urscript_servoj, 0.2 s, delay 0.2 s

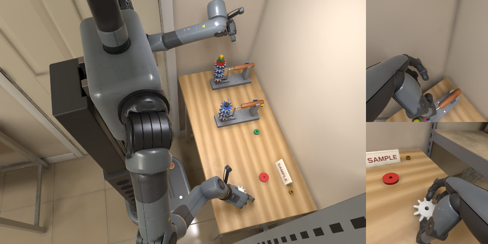R joints -16 48 -47 90 -35 -40 148, 374 -312 9, 30 31 -90, 58 -81 -8, 29, tips 17 15 108, 27 78 110, 6 44 71, -13 40 63. L joints 6 26 -10 114 3 -90 99, 566 315 300, 35 -35 -87, -33 -91 23, 17, tips 17 -23 108, 26 -69 109, 6 -44 75, -13 -40 66. Torso joints 931. Base. Camera 72 -495 1129, 13 47 -87, 95 -30 -2
servoj([-0.2816, 0.8318, -0.8159, 1.5694, -0.6062, -0.7003, 2.5868]) # right
rq_move(178) # right
set_thumb([0.017, 0.015, 0.108]) # right
set_index([0.027, 0.078, 0.110]) # right
set_middle([0.006, 0.044, 0.071]) # right
set_ring([-0.013, 0.040, 0.063]) # right
servoj([0.1001, 0.4474, -0.1752, 1.9862, 0.0500, -1.5677, 1.7217]) # left
rq_move(211) # left
set_thumb([0.017, -0.023, 0.108]) # left
set_index([0.026, -0.069, 0.109]) # left
set_middle([0.006, -0.044, 0.075]) # left
set_ring([-0.013, -0.040, 0.066]) # left
set_torso([0.931])
set_base([0.000, 0.000, 0.0000])

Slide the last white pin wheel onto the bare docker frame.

servoj([-0.2907, 0.8444, -0.8130, 1.6102, -0.5885, -0.7230, 2.5665]) # right
rq_move(217) # right
set_thumb([0.019, 0.024, 0.106]) # right
set_index([0.026, 0.068, 0.107]) # right
set_middle([0.006, 0.044, 0.065]) # right
set_ring([-0.013, 0.041, 0.057]) # right
servoj([0.0990, 0.4476, -0.1747, 1.9869, 0.0502, -1.5669, 1.7215]) # left
set_index([0.027, -0.069, 0.109]) # left
set_base([0.000, 0.000, -0.0004])
